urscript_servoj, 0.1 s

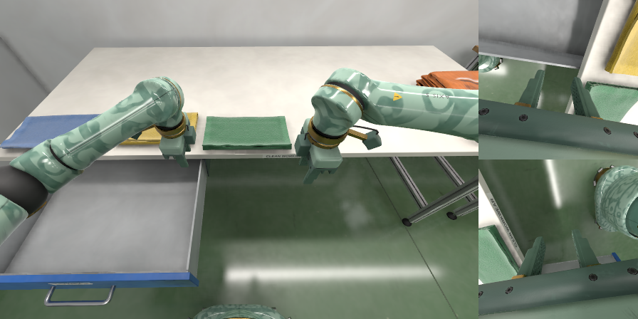R joints 93 43 -91 117 -132 105 131, 437 -162 922, 4 0 -100, -100 -1 -4, 42. L joints 65 30 -60 99 101 -125 10, 518 153 879, 12 0 -99, 99 -1 12, 42. Torso joints 293. Base. Head 0 52. Camera 159 0 1321, 62 0 -79, 0 -100 0
servoj([1.6267, 0.7484, -1.5893, 2.0470, -2.2953, 1.8302, 2.2876]) # right
rq_move(157) # right
servoj([1.1361, 0.5306, -1.0407, 1.7336, 1.7563, -2.1857, 0.1693]) # left
rq_move(158) # left
set_torso([0.293])
set_base([0.000, 0.000, 0.0000])
set_head([-0.0007, 0.9076])

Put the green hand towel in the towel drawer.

servoj([1.6074, 0.7018, -1.5930, 1.9198, -2.3098, 1.7823, 2.2326]) # right
servoj([1.1576, 0.4670, -1.0471, 1.6573, 1.7273, -2.1773, 0.1564]) # left
set_base([0.000, 0.000, 0.0002])
set_head([-0.0027, 0.9076])
